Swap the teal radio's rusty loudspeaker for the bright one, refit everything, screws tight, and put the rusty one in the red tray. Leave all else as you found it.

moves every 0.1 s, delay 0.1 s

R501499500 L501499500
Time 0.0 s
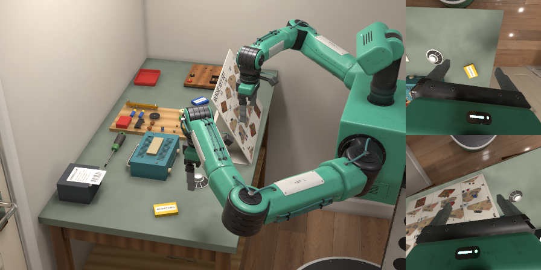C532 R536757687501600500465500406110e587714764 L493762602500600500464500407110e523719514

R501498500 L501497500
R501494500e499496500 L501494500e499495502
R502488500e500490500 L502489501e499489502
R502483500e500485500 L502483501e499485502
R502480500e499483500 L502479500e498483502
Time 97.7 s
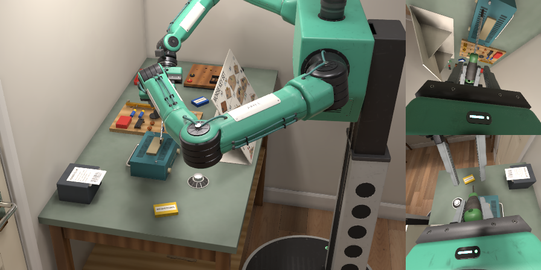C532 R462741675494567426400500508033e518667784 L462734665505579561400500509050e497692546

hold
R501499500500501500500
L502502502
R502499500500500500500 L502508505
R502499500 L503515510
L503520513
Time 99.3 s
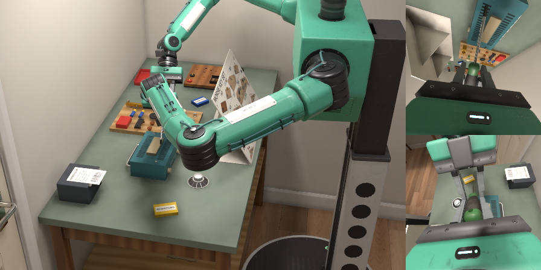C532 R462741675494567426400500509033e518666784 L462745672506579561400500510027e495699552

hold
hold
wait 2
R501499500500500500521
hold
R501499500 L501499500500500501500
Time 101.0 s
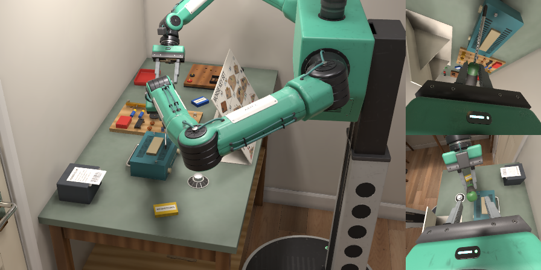C532 R464727690494567426400501509054e529662795 L467752664501586551400503496026e496696548

R499509500503490505500 L522530458483482495500
R498518502506481508500 L523532457481481495500
R497528505509471512500e478515482 L523532457481482495500
R495535506510464515500e473517476 L523531457481482495500
R494538507511460516500e473515473 L524531456481481495500
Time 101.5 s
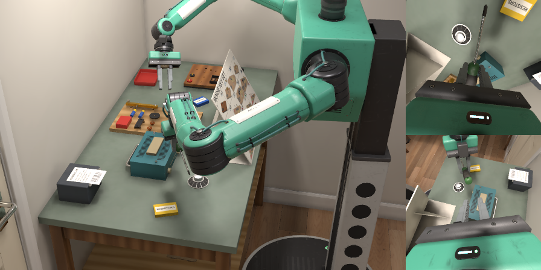C532 R462739692510576435407484467022e522669788 L478769642497598520408505462026e500695542

R494538507512460517500 L521535462484484496500
R493537508512460517500 L516541472488489497500e501514503
R493537509512459517500 L511545482492493498500e500516507
R491538510512460518500 L505545493
R491538509512460518500 L502537499
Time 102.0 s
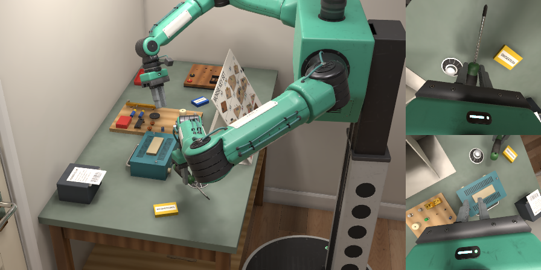C532 R457760696521592467463476410022e510675774 L485791629500600500417500444026e501703543

R490537509512460517500e483508473 L502526501
R489536509512460517500e485505475 L502518500
R488534508512461517500e488506479 L501514499
R490529506510467514500e491508483 L501509500500500500522e501506501
R493521505507477510500e494507488 Le499502503
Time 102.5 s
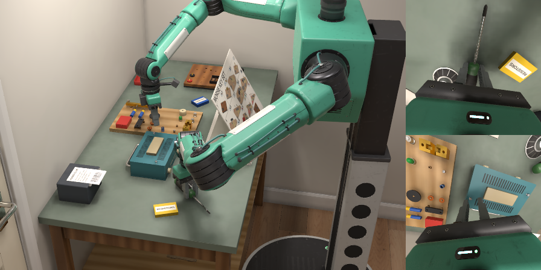C532 R451779700505600497536495407022e504679763 L486802629500600500417500444029e502709545

R497512503503488506500
R500505501501495502500
hold
R501499500 L501500500
hold
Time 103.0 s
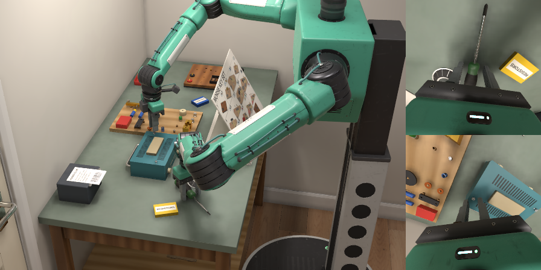C532 R450783701500600500547500412022e503679761 L485802629500600500417500444048e502709545

hold
hold
L501490501
L501480501
L501466500
L501457500500500500474
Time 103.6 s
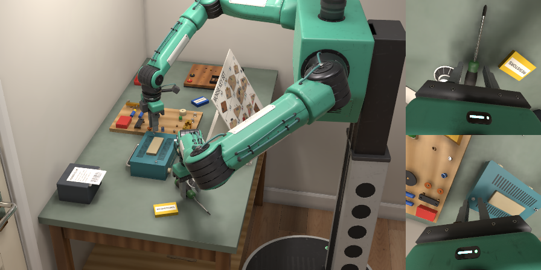C532 R450783701501600500547500412022e503679761 L486797629500600500417500444048e502706543

L498459502500501500500e496478496
L495466506500505500500
L489479511500517500500
L484490516500530500500
L479496520500538500500
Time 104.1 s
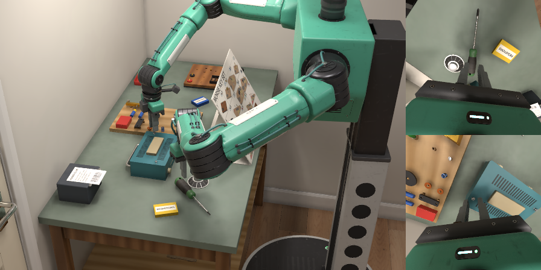C532 R450782701500600500547500412022e503679761 L482780632500600501409500460022e498697545

L475498523499543500500e483492529
L474499524499544501500e483492532
L474499525500544501500e485494532
L475499525501543500500
L474499524500544500500
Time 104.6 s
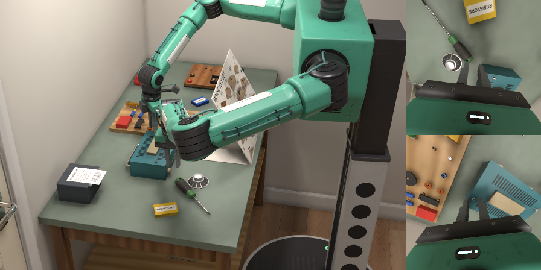C532 R450783701501600500547500412022e503679761 L468780644500600500407500536022e490694560

L475499523500543501500
L477499522500540501500
L482500517500530501500e494500523
L489501510500519500500e496501517
L496501504501509500500e498502509
